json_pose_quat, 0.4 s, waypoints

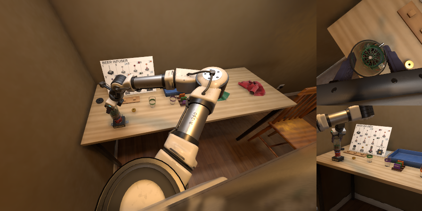R 717 122 178, 26 45 -86, 87 -50 0, 59. Camera 244 -23 661, 63 -20 -75, -30 -95 0
{"arm": {"position": [0.717, 0.122, 0.178], "rotation": [0.135, -0.835, -0.481, -0.232], "gripper": 0.059}}

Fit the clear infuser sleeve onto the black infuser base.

{"arm": {"position": [0.717, 0.122, 0.168], "gripper": 0.055}}
